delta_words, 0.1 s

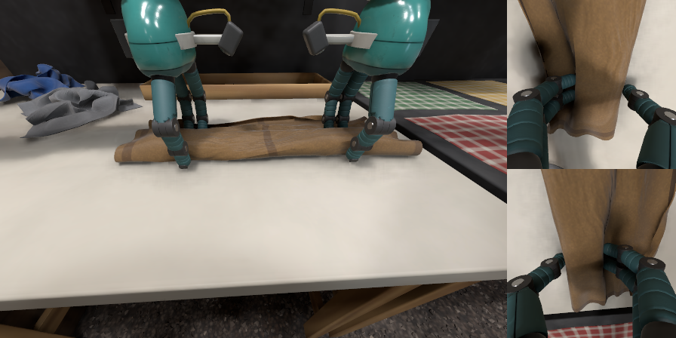R 136 126 231, -1 100 3, -1 -3 100, 46, tips 0 -41 145, 12 22 147, -12 22 147. L -94 126 226, 0 100 4, 4 4 -100, 60, tips 0 50 145, 12 -27 147, -12 -27 147. Base. Head -3 40. Camera 143, 0 64 77, 100 0 0

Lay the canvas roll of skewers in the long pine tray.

R down 1 tipaway 0 close 5t500499500i500494500m500494500 L down 1 tipaway 0 close 5t500500500i500505500m500505500 B500500500 E501499
